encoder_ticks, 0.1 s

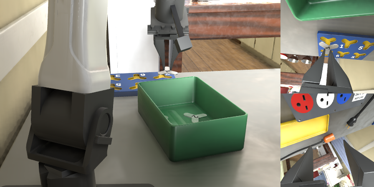R joints -29 -11 120 53 52 -36, 322 -349 114, 50 43 -75, -30 90 31, 75. L joints 24 14 102 44 99 20, 408 160 63, 37 1 -93, 3 100 2, 11. Camera -246 215 267, 93 0 -38, 0 -100 -1
1715,1925,3417,2657,2639,1643,75,2318,2207,3211,2547,3174,2278,11

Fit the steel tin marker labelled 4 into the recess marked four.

1715,1925,3417,2657,2639,1643,75,2312,2242,3211,2517,3189,2324,1
